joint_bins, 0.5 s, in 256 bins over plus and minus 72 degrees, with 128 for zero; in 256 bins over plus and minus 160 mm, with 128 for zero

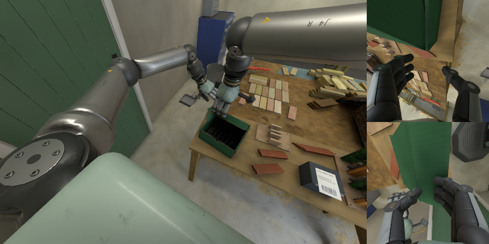R joints 123 -7 -115 78 -68 32 5, 550 86 279, 9 0 -100, -98 16 -9, 24, tips 0 -22 145, 23 20 146, 0 20 146, -23 19 147. L joints 86 38 -86 69 -63 12 25, 710 180 174, 25 -46 -85, 20 89 -42, 60, tips 0 40 145, 23 -37 146, 0 -38 147, -23 -38 147. Torso joints 728. Base. Camera 123 41 670, 54 32 -78, 50 -86 0

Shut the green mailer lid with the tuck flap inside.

125 129 131 136 129 121 136 49 128 128 128 128 128 129 128 128 128 128 129 128 125 118 124 123 129 128 135 123 128 128 128 128 128 128 128 128 128 128 128 128 129 128 128 128
